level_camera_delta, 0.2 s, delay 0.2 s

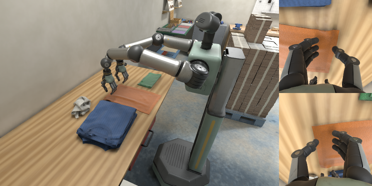R -135 700 1252, 6 100 -1, 92 -6 -38, 37, tips 0 -28 145, 23 26 147, 0 26 147, -23 26 147. L -214 700 1069, 5 100 -2, -93 5 36, 37, tips 0 28 145, 23 -26 147, 0 -26 147, -23 -26 147. Base. Camera 1635, 2 55 83, 100 -3 0

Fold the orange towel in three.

R496497500500499502501t500501500i500499500m500499500r500499500 L501500499499501500501t500499500i500500500m500500500r500500500 B500500500
